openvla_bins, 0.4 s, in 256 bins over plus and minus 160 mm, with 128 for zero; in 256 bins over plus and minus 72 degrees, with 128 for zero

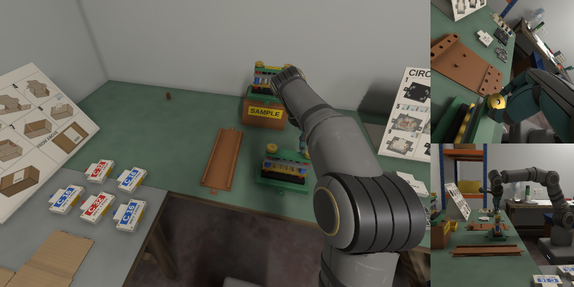R 264 27 571, 0 73 69, 88 33 -35, 14, tips 12 21 104, 12 56 105, 5 38 52. Base. Camera 1346, 0 -73 -69

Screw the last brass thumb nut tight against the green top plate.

129 128 129 128 95 97 50 127 117 130 126 140 131 128 128 128 128 128 128
